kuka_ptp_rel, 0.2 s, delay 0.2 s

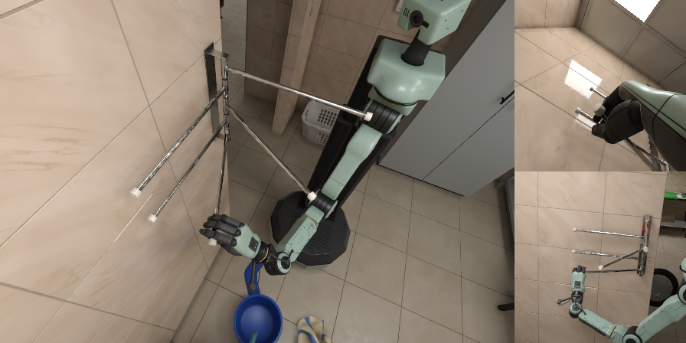R joints 14 30 78 -123 -64 86, 674 -370 1194, 9 -100 -1, 0 -1 100, 4, tips 20 45 149, 27 68 150, 5 67 150, -16 69 146. Torso joints 620. Camera 893 -164 1931, -54 -18 -82, -41 91 7

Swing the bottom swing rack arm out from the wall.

PTP_REL {A1 -1.35, A2 -1.23, A3 2.02, A4 0.15, A5 -0.64, A6 -1.48}
GRIP(3.8)
SET_ring({ring_x -0.1, ring_y -0.9, ring_z -0.4})
